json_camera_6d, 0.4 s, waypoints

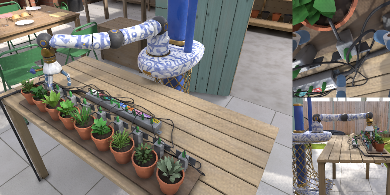R -477 -57 1164, -1 83 56, -1 -56 83, 107, tips 0 -61 147, 54 32 147, -53 31 147. Base. Camera 736, -1 -81 -58
{"arm": {"position": [-0.477, -0.057, 1.164], "rotation": [-1.000, 0.002, -0.013, -0.012, -0.559, 0.829], "gripper": 0.107, "thumb": [0.000, -0.061, 0.147], "index": [0.054, 0.032, 0.147], "middle": [-0.053, 0.031, 0.147]}, "base": [0.000, 0.000, 0.000]}

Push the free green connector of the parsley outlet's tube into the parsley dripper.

{"arm": {"position": [-0.473, -0.075, 1.160], "rotation": [-1.000, 0.002, -0.012, -0.011, -0.558, 0.829], "gripper": 0.112, "thumb": [0.000, -0.063, 0.147], "index": [0.057, 0.033, 0.147], "middle": [-0.054, 0.032, 0.147]}, "base": [0.000, 0.000, 0.000]}
